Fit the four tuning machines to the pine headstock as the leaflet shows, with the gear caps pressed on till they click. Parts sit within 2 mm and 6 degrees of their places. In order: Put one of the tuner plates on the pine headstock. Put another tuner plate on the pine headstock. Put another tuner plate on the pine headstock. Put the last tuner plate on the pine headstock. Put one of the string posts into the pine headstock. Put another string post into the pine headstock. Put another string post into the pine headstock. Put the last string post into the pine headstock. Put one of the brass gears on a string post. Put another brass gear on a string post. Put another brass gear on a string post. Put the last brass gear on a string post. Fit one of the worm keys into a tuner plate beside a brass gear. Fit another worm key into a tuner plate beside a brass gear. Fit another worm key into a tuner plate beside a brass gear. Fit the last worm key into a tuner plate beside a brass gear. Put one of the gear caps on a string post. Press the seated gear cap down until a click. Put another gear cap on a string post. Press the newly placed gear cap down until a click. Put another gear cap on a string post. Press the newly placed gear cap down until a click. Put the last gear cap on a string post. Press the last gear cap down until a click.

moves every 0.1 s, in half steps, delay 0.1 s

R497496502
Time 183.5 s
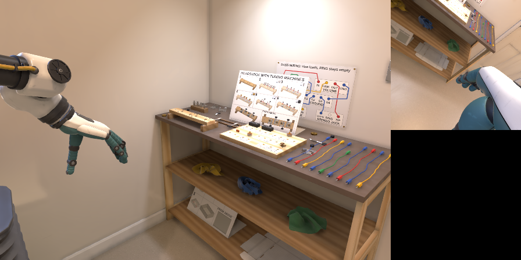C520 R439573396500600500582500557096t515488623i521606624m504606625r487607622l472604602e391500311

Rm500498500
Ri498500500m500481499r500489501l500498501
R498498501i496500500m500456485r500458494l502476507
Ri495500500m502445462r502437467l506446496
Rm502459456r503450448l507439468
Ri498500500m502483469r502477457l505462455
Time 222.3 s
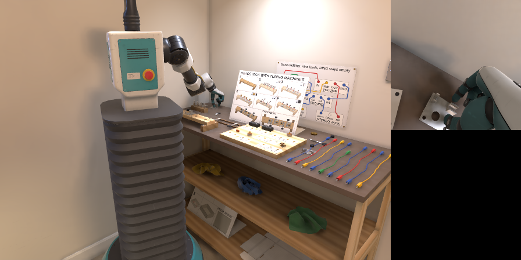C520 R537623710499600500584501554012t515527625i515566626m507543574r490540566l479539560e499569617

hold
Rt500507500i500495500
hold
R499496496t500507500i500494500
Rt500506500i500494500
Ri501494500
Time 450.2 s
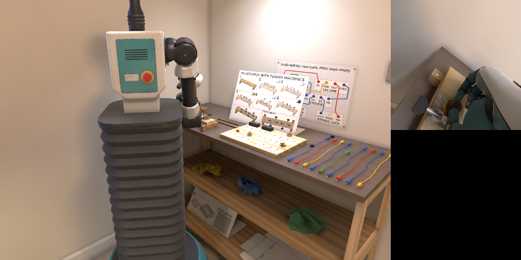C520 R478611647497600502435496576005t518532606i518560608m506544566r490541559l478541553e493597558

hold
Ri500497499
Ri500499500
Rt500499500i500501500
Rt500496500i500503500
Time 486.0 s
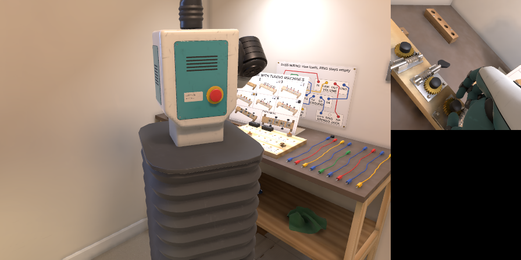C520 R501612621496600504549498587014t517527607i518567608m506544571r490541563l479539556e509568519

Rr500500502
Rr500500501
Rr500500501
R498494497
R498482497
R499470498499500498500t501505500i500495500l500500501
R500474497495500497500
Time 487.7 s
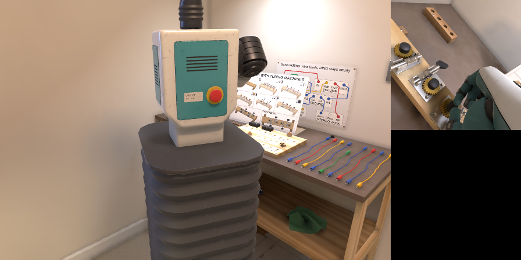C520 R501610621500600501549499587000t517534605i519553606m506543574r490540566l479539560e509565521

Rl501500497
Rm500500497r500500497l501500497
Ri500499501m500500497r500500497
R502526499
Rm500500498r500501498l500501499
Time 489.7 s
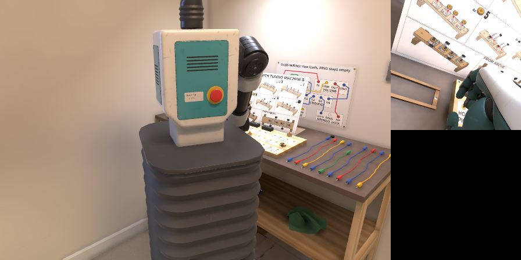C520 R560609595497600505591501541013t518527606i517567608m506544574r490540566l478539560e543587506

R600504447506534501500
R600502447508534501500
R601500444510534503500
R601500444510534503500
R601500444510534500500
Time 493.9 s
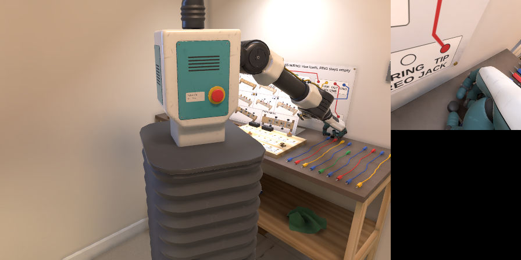C520 R671627562508596528595501469013t518527606i517567608m506544574r490540566l478539560e605562485

R500504500
hold
hold
Rt500505500i500495500
hold
Ri501495500
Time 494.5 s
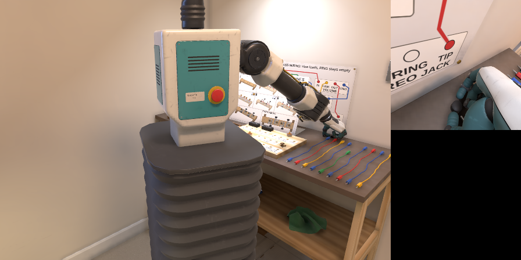C520 R672628562509596528595500469010t518529606i518564608m506544574r490540566l478539560e603563487

Ri501495500
Rt500501500i501495500
Rt500498499i500499499
Rt500501498i500498498m500500498r500500498l501500498
Rt500505497i500496497m500500497r500500497
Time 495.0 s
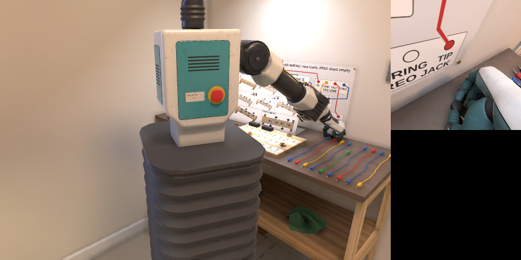C520 R672628562509596528595500469007t518530606i518560608m506544574r490540566l478539560e603563486

Rt500505498m500500497l501500497
Rt500503500i500496499m500500497r500500497
Rt500501500i500497499m500500497r500500497l501500497
Rm500500497r500500497
Rm500500497r500501498l500501498
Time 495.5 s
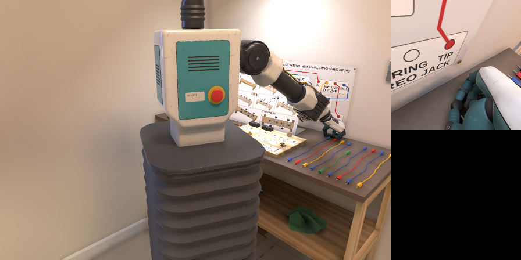C520 R672628562509596528595500469005t518532606i518560608m507544569r490540561l479539555e603563486

hold
R491482495500502497500
R479460486502504496500
R461452477505506493500
R441466467508510491500r499501499l500501500
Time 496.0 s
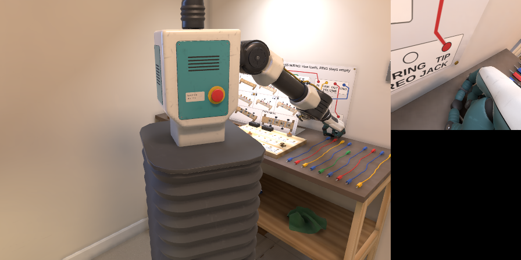C520 R669624561512595529594498467005t518532606i518561608m507544567r491541560l479540554e610557480

R426482461510512490500t500502499i501496499m500500499l500501499
R412486462511512489500i501495498m500501498r500501498
R397486469511508489500t500503499m500500497r500501498l500501498
R388482487509498493500t500504498i501494497m500501497r500501498e515440513
R387476508506486498500e506466513
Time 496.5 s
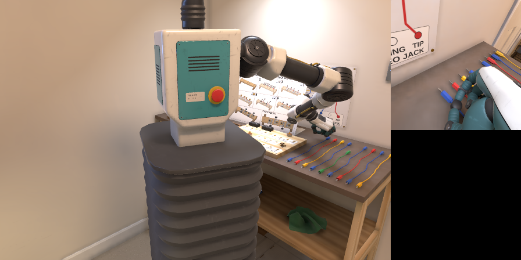C520 R649620553524590536591492459005t518532606i518560608m507544565r490542558l478541552e618539475

R394468530501476502500t499506498i501492497r500501499l500500499e498500504
R403466548498468507500r500501499e490546487
R406466559496462508500
R403470561496460508500
R399476556497462505500
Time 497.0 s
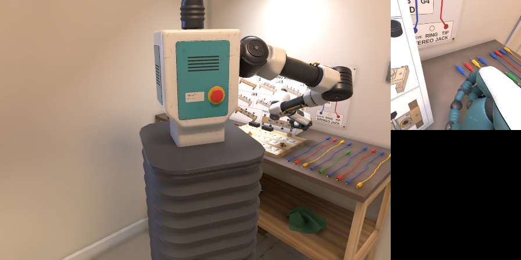C520 R623613563511591540599496483005t517532607i518560609m507545563r490543556l478542551e614551473

R397480553497464502500
R396484549496464501500
R395486547496464501500
R391490545497464500500
R391492542497464500500t500504498i501494497
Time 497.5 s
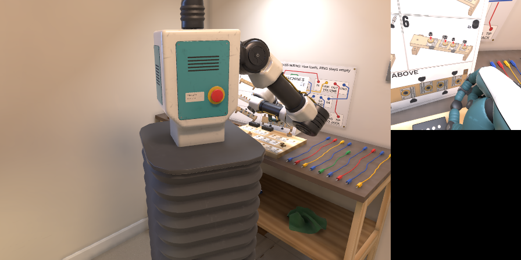C520 R597609576496593537599498515005t517532607i518560609m507545563r490543556l478542551e591580477

R391492540496466498500t501503498i501495497
R392490541498466497500t501502499m500500501r500500501l501500501
R390492541499466498500t500502499i501496498m500499502r500499502l501499502
R393492538497466500500
R391490540496466498500m500499502
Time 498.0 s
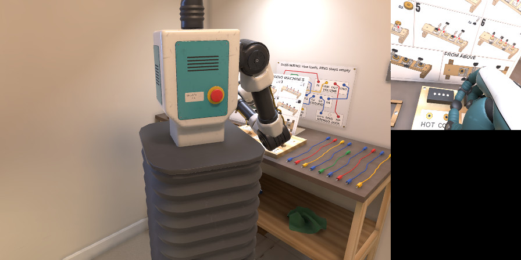C520 R569608586487594532590498544005t518532607i518560608m507544564r490542558l479541552e563593486

R390490541498466497500
R391490540498466497500
R393488538497466500500
R390484538497466500500
R392482537497466500500
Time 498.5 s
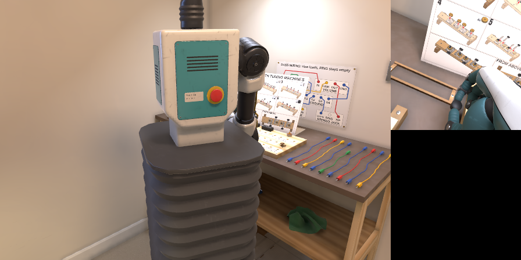C520 R541605597480595524573498569005t518532607i518560609m507544566r490542558l479541553e538593496

R390480535499466498500r500500501l500500501
R392480534497466500500
R410494528498472501500m500500501
R436512519498480501500
R468520508500490500500
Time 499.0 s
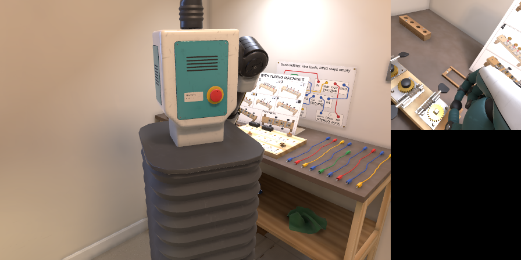C520 R516603605475596515551500586005t518532607i518560609m507544566r490542559l478541554e522587503

R488510501
hold
hold
hold
hold
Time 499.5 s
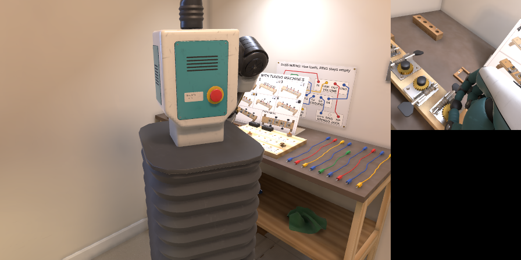C520 R513606606475596514549500587005t518532607i518560609m507544567r490542559l478541554e522587502

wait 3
R500510497
R500520497503500500500
R500522497
R500512497
R499508498
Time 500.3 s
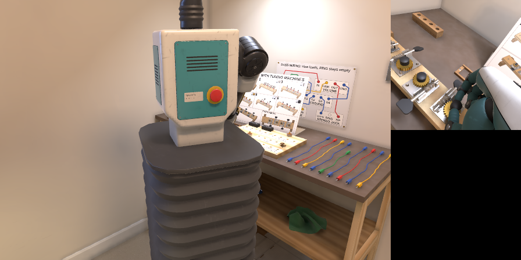C520 R513610606474595515549499587005t518532607i518560609m507544567r490542559l478541554e523589501

R498506497
R498504497
R498504497
R499502498
hold
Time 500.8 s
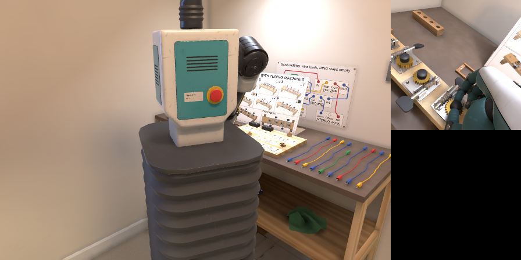C520 R513612606475595515549499587005t518532607i518560608m507544567r490542559l478541554e523589500

hold
Rt500501500i500498499
Rt500500501i500499500
Rt500498500i500502500
Rt500496500i500504500
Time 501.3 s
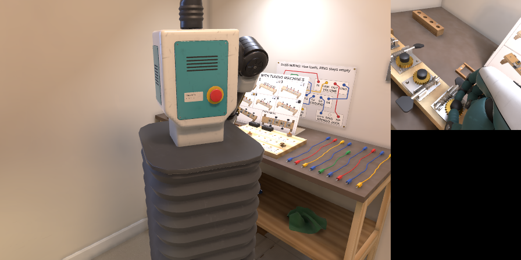C520 R513612606475595515549499587006t518531607i518561609m507544567r490542559l478541554e523589500

Rt499494500i499507499m500500502r500499502l500500501
Rt499496499m500500504r500500502l500500502
Rt499499499i499503499m500500505r500500502l500500503
Rm500500505r500500502l500500502
Rt500501500i500499500l500500502
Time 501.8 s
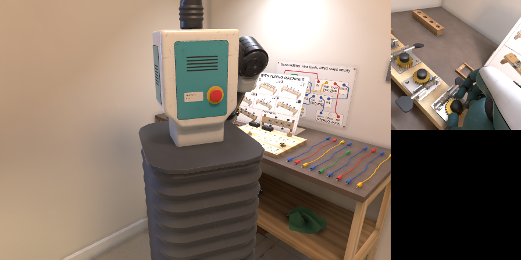C520 R513612606475595515549499587014t517526606i517567607m507544572r490542562l478541557e523589500

Rr500500502
Rr500500502l500500501
hold
Rr500499501l500499501
R499494496r500499501
R499482496r500499502l501499502
R499472498499500498500t501505500i501495500
R499474498494500489500
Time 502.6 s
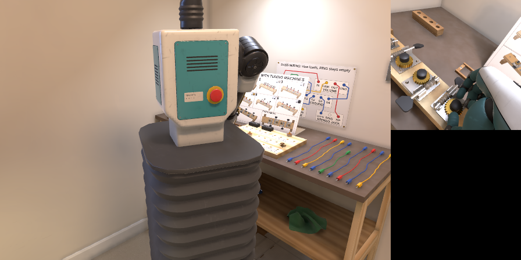C520 R513610606474595515549499587013t517527606i517566608m507544574r490540566l478539559e522588501

R499484498488500481500t500504500i500495500
R498492497486500476500t500502500i500495500
R496496498486500476500i501495500
R498496497486500476500t500502500i501495500
R499494498487500477500t500503500i501495500
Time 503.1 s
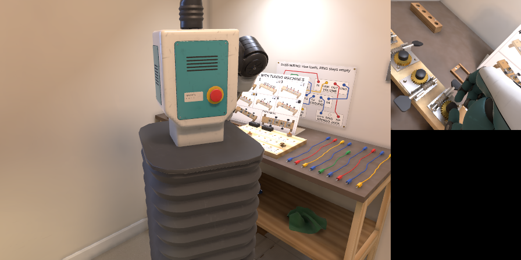C520 R514608605491599505549500587003t518533606i519558608m507544574r490540566l479539560e517583506

R500496497490500485500t500504500i500495500
Ri500495500
R500504497t500503500
R499512498t500503500
R498518497t500503500
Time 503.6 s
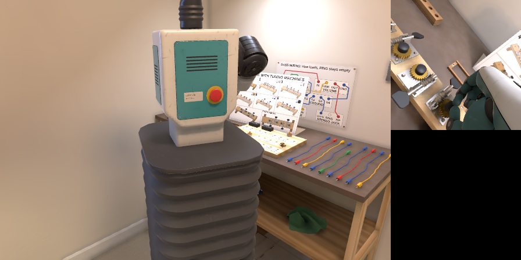C520 R514609605500600500549500587000t518537607i519551608m507544574r490540566l479539560e515582508

R498520497t500504500
R498526497t500504500
R498532497
R498532497
hold
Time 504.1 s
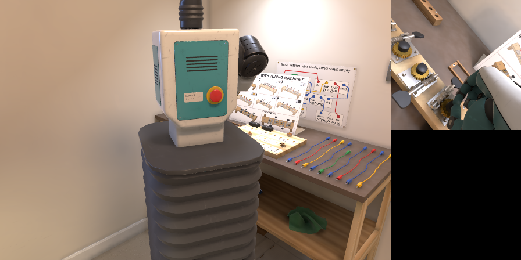C520 R514610605500600502549499587000t517539606i519551607m507544574r490540566l479539560e515582507

hold
R501502494t501487501i498517501
R504474486t500481501i497524500
R523456459t500479501i497525500
R542450427t500492500i499508500
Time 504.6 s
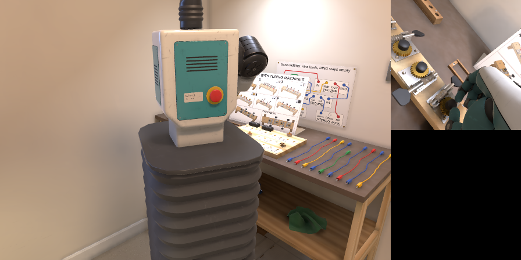C520 R515607604500600500549500587016t517525606i517570607m507544574r490540566l479539560e516583506

R555468401t500501500i500497501
R558482396t500504500
R550496412
R538498435i500498500
R518498465
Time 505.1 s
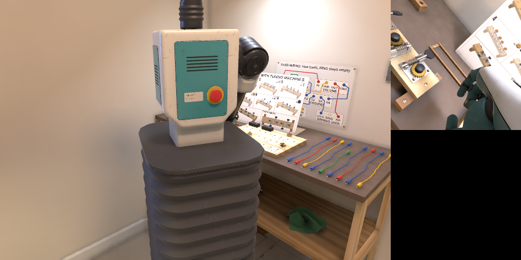C520 R528602582500600500549500587019t517523607i517570608m507544574r490540566l479539560e523594491

hold
hold
R499496498
hold
R495482504t498489504i498512505
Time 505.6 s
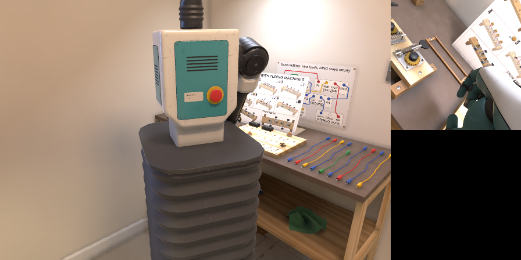C520 R530602579500600500549500587018t517524607i517569608m507544574r490540566l479539560e524594490

R484458515t498485512i498521516
R471432528t499477517i499530516
R461412538t501474512i500522509
R458400543t500480504i501511500
R459396545t499489499i500504499
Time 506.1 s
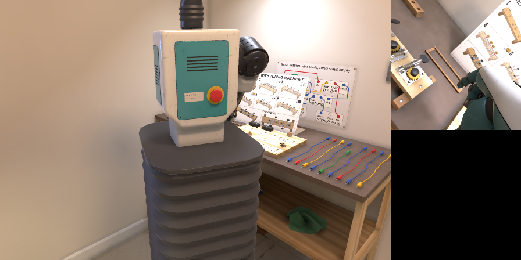C520 R524588586500600500549500587063t516495624i515602625m507544574r490540566l479539560e515585503

R464406538i500503499
R471422531
R481448518
R491474507
hold
